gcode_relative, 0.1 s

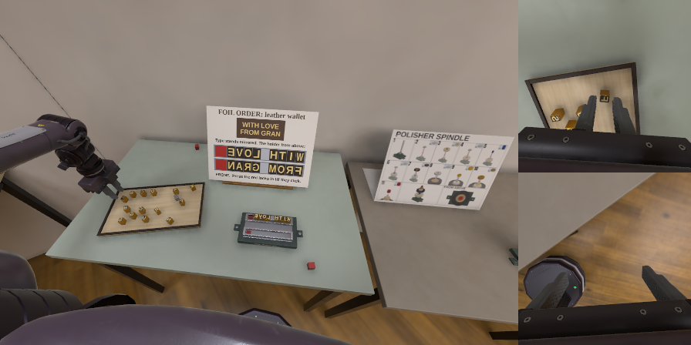R 223 -639 86, 0 0 -100, -39 -92 0, 110. L 430 614 70, 1 0 -100, 100 5 1, 24. Base. Head 11 49. Camera 130 16 655, 64 13 -75, 20 -98 0

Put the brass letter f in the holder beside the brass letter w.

T2 G91 G1 X0.4 Y-0.9 Z-0.1 A0.0 B0.0 C0.0 S24.3
